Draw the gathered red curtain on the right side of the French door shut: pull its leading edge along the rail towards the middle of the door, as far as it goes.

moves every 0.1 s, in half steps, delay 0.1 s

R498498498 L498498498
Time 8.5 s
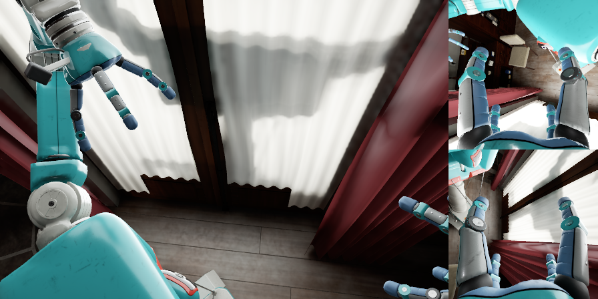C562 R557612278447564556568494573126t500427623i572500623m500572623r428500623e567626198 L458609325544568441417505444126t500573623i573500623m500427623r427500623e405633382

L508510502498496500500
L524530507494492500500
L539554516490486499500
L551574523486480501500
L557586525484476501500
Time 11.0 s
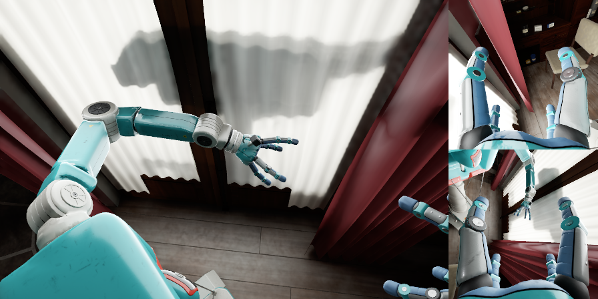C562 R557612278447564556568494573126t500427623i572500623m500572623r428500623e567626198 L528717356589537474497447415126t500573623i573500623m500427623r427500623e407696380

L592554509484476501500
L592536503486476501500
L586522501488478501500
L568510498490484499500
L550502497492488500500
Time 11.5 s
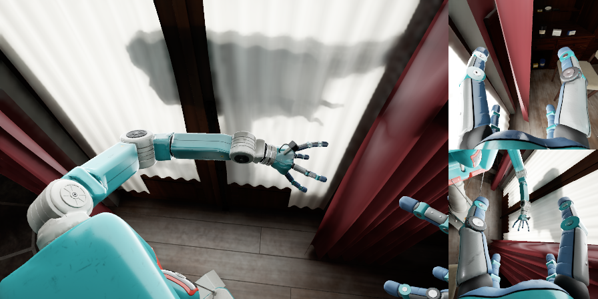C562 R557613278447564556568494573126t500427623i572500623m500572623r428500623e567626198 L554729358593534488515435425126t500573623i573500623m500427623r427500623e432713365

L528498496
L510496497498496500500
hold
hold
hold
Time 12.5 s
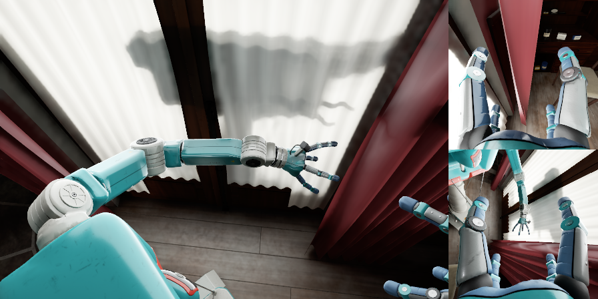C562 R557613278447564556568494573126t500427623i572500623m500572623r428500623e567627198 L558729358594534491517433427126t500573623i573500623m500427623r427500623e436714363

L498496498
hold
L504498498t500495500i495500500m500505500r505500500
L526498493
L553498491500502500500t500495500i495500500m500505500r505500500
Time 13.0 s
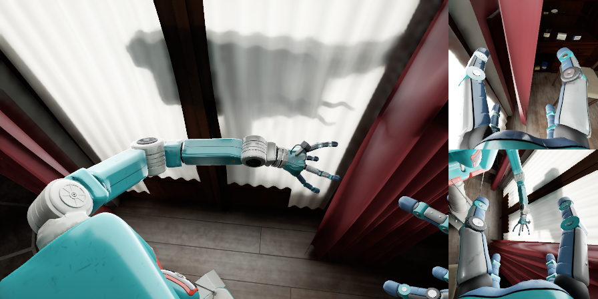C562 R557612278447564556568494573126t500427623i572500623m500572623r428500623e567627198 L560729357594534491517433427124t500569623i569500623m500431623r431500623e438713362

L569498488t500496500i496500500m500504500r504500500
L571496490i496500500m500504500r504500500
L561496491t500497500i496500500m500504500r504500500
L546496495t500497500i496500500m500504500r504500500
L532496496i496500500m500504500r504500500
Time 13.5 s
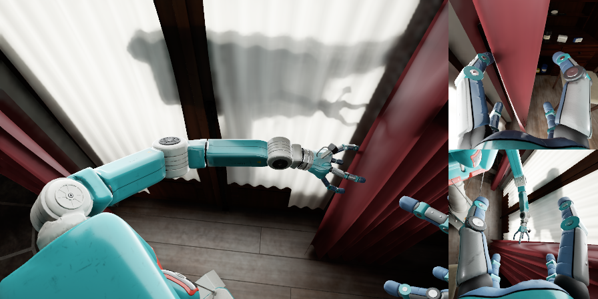C562 R557613278447564556568494573126t500427623i572500623m500572623r428500623e567626198 L577729355593534490517433427112t500563623i562500624m500438624r438500624e455705357

L520496497t500497500i496500500m500504500r504500500
L508498498t500497500i496500500m500504500r504500500
Lt500497500i496500500m500504500r504500500
Lt500497500i496500500m500504500r504500500
Lt500497500i496500500m500504500r504500500
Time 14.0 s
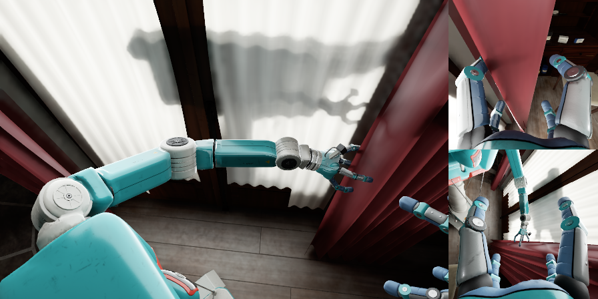C562 R557612278447564556568494573126t500427623i572500623m500572623r428500623e567627198 L580729355593534490517433427102t500559624i557500623m500443623r443500623e459703355

Lt500497500i496500500m500504500r504500500
Lt500497500i496500500m500504500r504500500
Lt500497500i496500500m500504500r504500500
Lt500496500i496500500m500504500r504500500
Lt500496500i496500500m500504500r504500500
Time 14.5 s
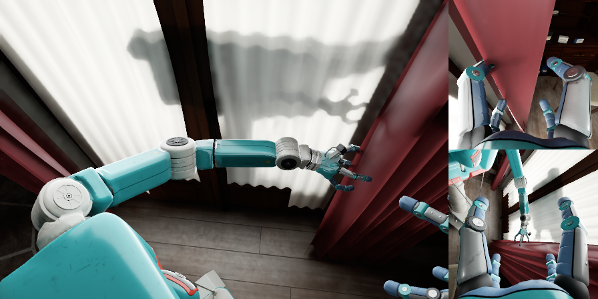C562 R557613278447564556568494573126t500427623i572500623m500572623r428500623e567627198 L580729355593534490517433427092t500554623i551500623m500449623r449500623e459703355

Lt500496500i495500500m500505500r505500500
Lt500497500i501500500m500499500r499500500
Lt500497500i501500500m500499500r499500500
Li493500500m500507500r507500500
Lt500490499i481500498m500519498r519500498
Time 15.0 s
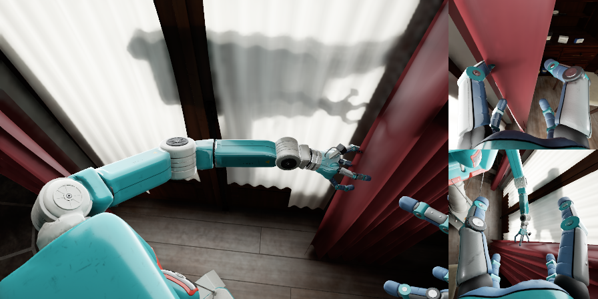C562 R557613278447564556568494573126t500427623i572500623m500572623r428500623e567627198 L580729355593534490517433427088t500550623i551500623m500449623r450500623e459703355

Lt500482498i470500495m500530495r529500495
Lt500481497i470500494m500530494r529500494
L498496498502500498500
hold
hold
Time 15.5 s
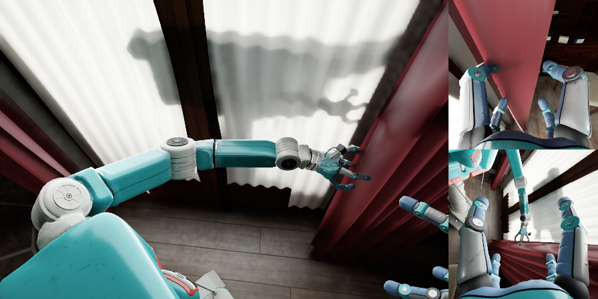C562 R557613278447564556568494573126t500427623i572500623m500572623r428500623e567627198 L580729355594534490517434427082t500548623i548500623m500452623r452500623e459703355

hold
hold
hold
L498496496
L498496496500500500500
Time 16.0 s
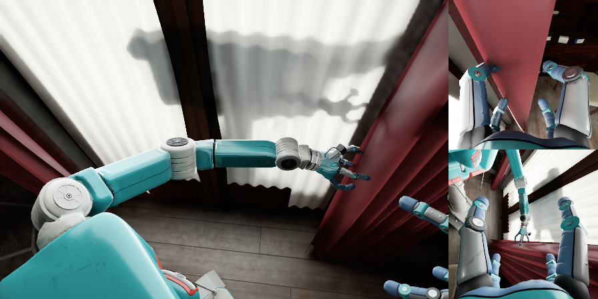C562 R557613278447564556568494573126t500427623i572500623m500572623r428500623e567627198 L580729355594534490517434427082t500548623i548500623m500452623r452500623e459703355

hold
hold
L494496496
L482496497
L466496498
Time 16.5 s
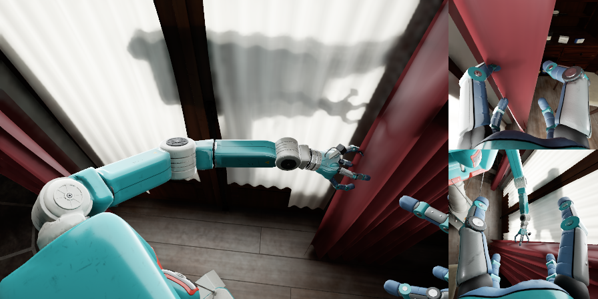C562 R558613278447564556568494573126t500427623i572500623m500572623r428500623e567627198 L579729355593534491517433427082t500548623i548500623m500452623r453500623e457704356

L442498501
L420498504
L400498504
L388498506500502500500
L381498507500504500500
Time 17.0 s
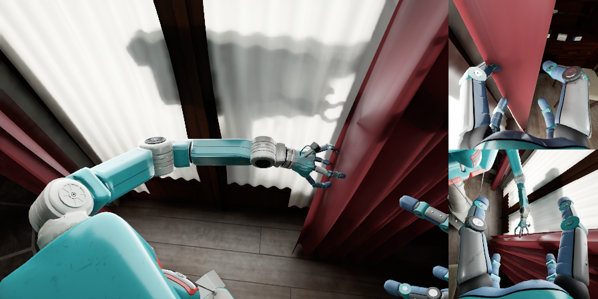C562 R558613278447564556568494573126t500427623i572500623m500572623r428500623e567627198 L561729357594534491517434427082t500548623i548500623m500452623r453500623e442712361

L381500509500506500500
L381500509
L383500510
L383500510
L381500509
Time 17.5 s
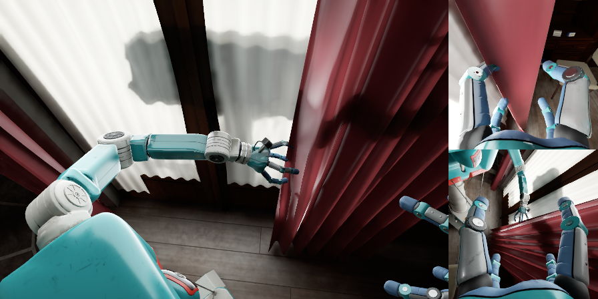C562 R557613278447564556568494573126t500427623i572500623m500572623r428500623e567627198 L528729361593534489516433427082t500548623i548500623m500452623r453500623e406714369

L381500509500500500500
L381500511
L383500512
L383502512
L383500512500500502500
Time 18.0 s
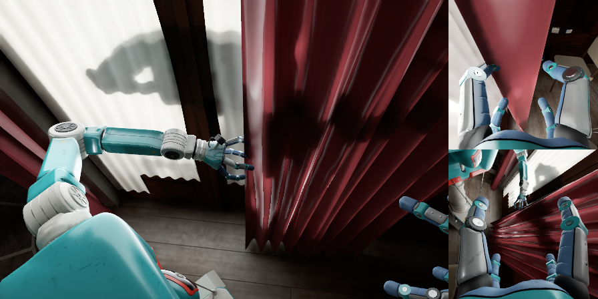C562 R557613278447564556568494573126t500427623i572500623m500572623r428500623e567627198 L498729365594534490516433427082t500548623i548500623m500452623r453500623e376700370

L385500512
L397500512
L413500511
L433500508
L452500505
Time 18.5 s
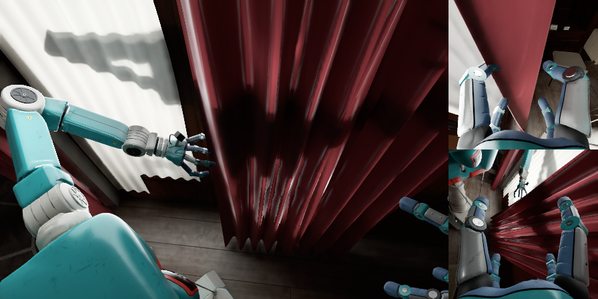C562 R557613278447564556568494573126t500427623i572500623m500572623r428500623e567627198 L474729367593534490517433427082t500548623i548500623m500452623r453500623e366667374

L472500504
hold
hold
hold
L496500500
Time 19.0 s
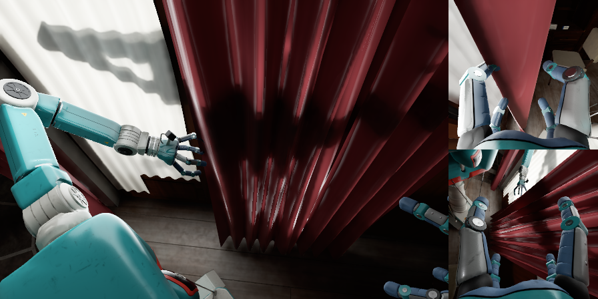C562 R557613278447564556568494573126t500427623i572500623m500572623r428500623e567627198 L471729368593534490517433427082t500548623i547500623m500452623r452500623e365664373

L492500502
L488500501
L484500501
L484500501
L484500501
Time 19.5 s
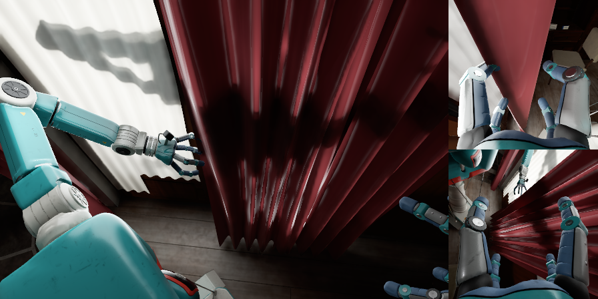C562 R557612278447564556568494573126t500427623i572500623m500572623r428500623e567627198 L469729368593534490517433427082t500548623i548500623m500452623r453500623e365662373

L484500501
L484500501
L484500501
L484500501
L484500501
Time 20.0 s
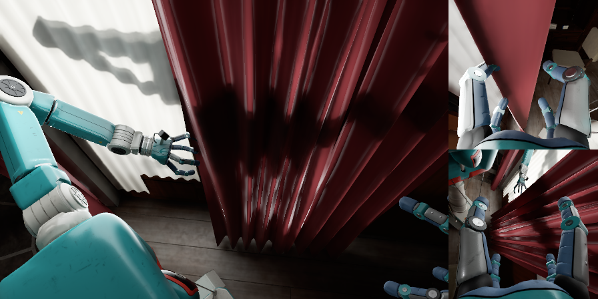C562 R557613278447564556568494573126t500427623i572500623m500572623r428500623e567627198 L466729368593534490517433427082t500548623i548500623m500452623r453500623e364660372

L484500501
L484500501
L484500501
L498498500500500500500
hold
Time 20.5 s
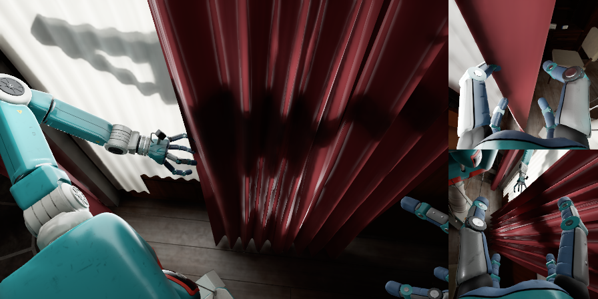C562 R558613278447564556568494573126t500427623i572500623m500572623r428500623e567627198 L464729369593534490517433427082t500548623i548500623m500452623r453500623e363658372

hold
hold
hold
L496498500t500489499i483500498m500517498r517500498
Lt500498500i497500500m500503500r503500500
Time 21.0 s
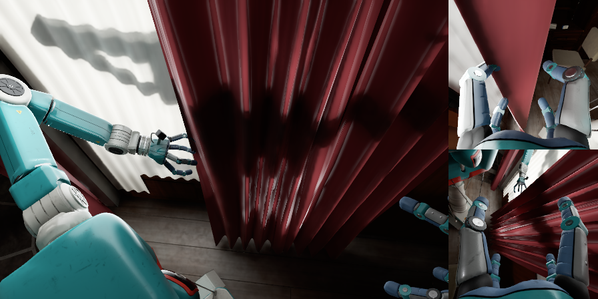C562 R557613278447564556568494573126t500427623i572500623m500572623r428500623e567627198 L464729369593534490517433427083t500548623i548500623m500452623r452500623e363658372

L494498500t500501500i501500500m500499500r499500500
Lt500502500i502500500m500498500r498500500
Lt500503500i503500500m500497500r497500500
L492498500t500506500i505500500m500494500r494500500
L482498501t500515500i515500500m500485500r485500500
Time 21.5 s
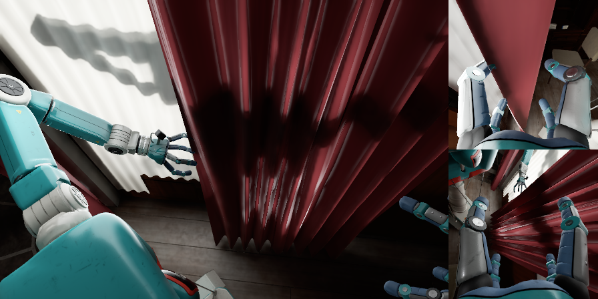C562 R557612278447564556568494573126t500427623i572500623m500572623r428500623e567627198 L463729369593534490517433427092t500553623i552500623m500448623r448500623e363658372

L470496502t500521499i521500499m500478499r478500499
L450496505t500514500i517500499m500483499r483500499
L430498506m500491499r491500499
L415498507t500502500i503500500m500498500r498500500
L411498507t500501500
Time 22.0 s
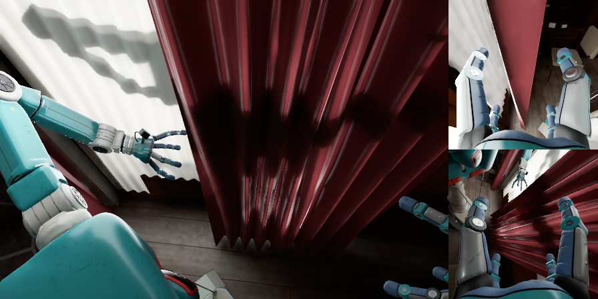C562 R557612278447564556568494573126t500427623i572500623m500572623r428500623e567627198 L448729370593534490517433427126t500572623i573500622m500427623r427500623e362647369

L424498506
L444498507
L468496504
hold
hold
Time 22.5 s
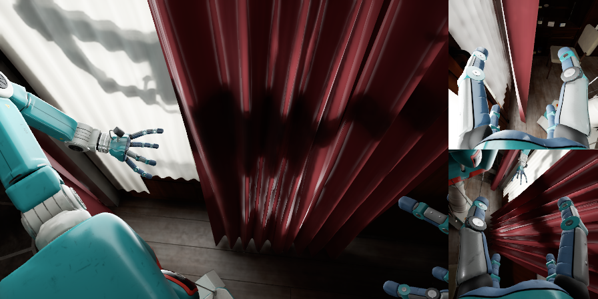C562 R557612278447564556568494573126t500427623i572500623m500572623r428500623e567627198 L435729371593534490517433427126t500573623i573500623m500427623r427500623e362642367

hold
hold
hold
L502500500
hold
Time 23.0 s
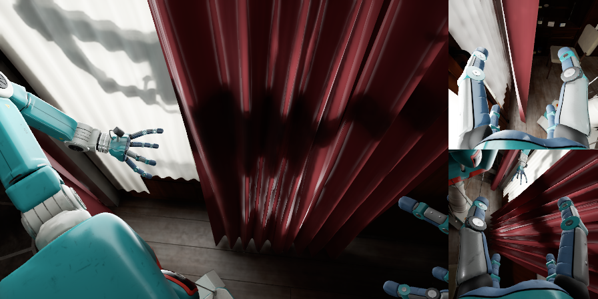C562 R557612278447564556568494573126t500427623i572500623m500572623r428500623e567627198 L435729371593534490517433427126t500573623i573500623m500427623r427500623e362642367

hold
hold
L498498500
hold
hold
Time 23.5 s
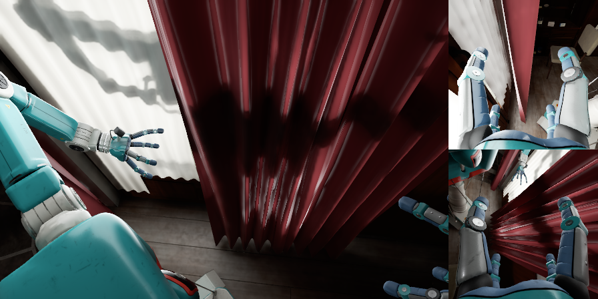C562 R557612278447564556568494573126t500427623i572500623m500572623r428500623e567627198 L435729372593534490517433427126t500573623i573500623m500427623r427500623e362642367

hold
hold
hold
hold
hold
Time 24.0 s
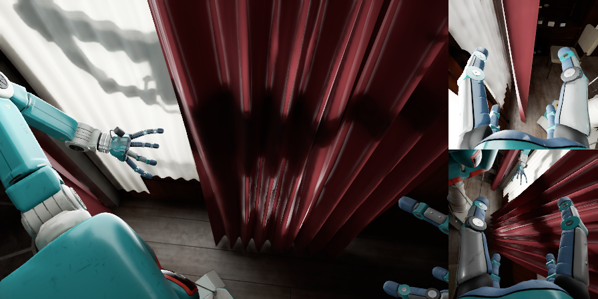C562 R557612278447564556568494573126t500427623i572500623m500572623r428500623e567627198 L435729372593534490517433427126t500573623i573500623m500427623r427500623e362642367

hold
hold
L500498500
hold
hold
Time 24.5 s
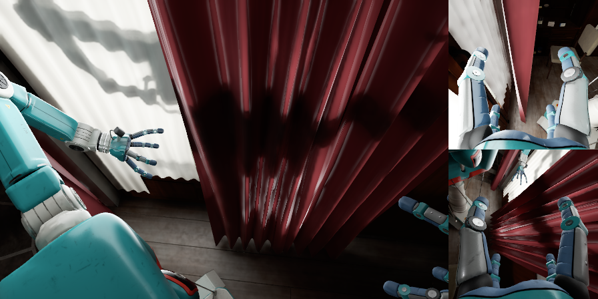C562 R557612278447564556568494573126t500427623i572500623m500572623r428500623e567627198 L435729372593534490517433427126t500573623i573500623m500427623r427500623e362642367

done
